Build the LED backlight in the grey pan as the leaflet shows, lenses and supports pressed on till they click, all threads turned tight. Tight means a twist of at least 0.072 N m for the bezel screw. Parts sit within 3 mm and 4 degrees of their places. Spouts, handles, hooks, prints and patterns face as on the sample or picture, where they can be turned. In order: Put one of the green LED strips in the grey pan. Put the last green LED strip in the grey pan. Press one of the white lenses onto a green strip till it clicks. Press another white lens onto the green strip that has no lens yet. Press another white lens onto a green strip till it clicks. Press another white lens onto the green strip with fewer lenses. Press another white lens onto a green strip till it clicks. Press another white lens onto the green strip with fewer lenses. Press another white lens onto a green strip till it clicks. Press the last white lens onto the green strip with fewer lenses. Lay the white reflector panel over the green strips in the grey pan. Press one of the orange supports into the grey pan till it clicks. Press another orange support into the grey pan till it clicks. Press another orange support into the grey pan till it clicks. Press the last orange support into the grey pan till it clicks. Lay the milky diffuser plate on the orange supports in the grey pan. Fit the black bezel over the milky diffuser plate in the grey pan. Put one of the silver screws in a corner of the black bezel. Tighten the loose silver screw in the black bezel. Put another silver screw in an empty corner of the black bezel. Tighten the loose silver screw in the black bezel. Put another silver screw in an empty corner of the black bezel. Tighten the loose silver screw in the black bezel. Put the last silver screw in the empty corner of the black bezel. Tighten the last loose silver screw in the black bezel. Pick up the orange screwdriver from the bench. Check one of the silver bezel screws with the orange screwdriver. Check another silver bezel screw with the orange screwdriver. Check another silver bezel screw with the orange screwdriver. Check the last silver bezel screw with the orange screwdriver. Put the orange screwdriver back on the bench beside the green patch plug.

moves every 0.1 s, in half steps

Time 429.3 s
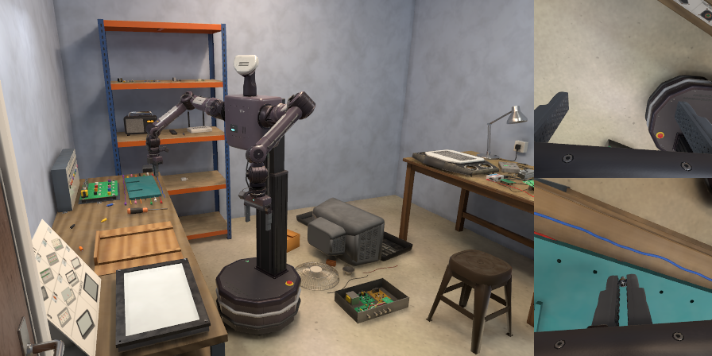C517 R320672824500600500577500436007e376556843 L489658607500600500428500569110e534541645

R516498494500464500500
R515498493500464500500
R515498493500466500500
R518498493498466501500
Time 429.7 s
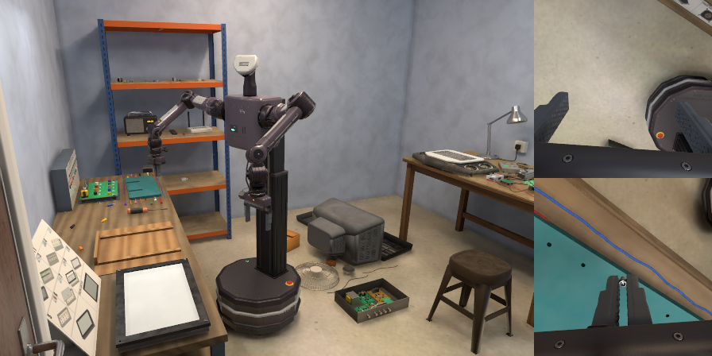C517 R322672822500600500591500459007e376554843 L489658607500600500428500569110e534541645

R518496493498464501500
R516496492500464500500
R515496493500464500500
R515498493500466500500
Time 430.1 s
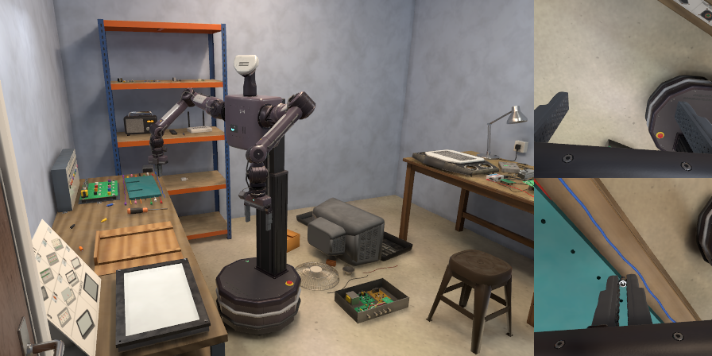C517 R326671821500600500599500486007e377551843 L489658607500600500428500569110e534541645

R515500496500468500500
R512498495500474500500
R509498498500482500500
R504498499500490500500
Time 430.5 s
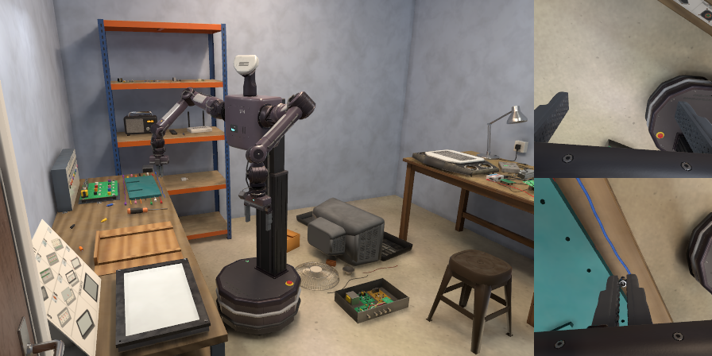C517 R328672820500600500600500503007e377550843 L489658607500600500428500569110e534541645

R503498500
hold
hold
B501501501
B504502504
